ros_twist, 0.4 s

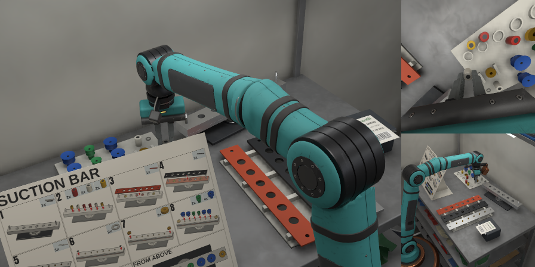R 773 -61 72, 0 0 -100, 54 84 0, 19. Base. Camera -109 515 849, 64 -50 -59, -64 -76 -4

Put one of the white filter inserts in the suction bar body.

twist: {linear: {x: 0.020, y: -0.190, z: 0.134}, angular: {x: 0.00, y: 0.00, z: 0.02}}
gripper: {position: 0.000}
cmd_vel: {linear: {x: 0.000, y: 0.000}, angular: {z: 0.000}}
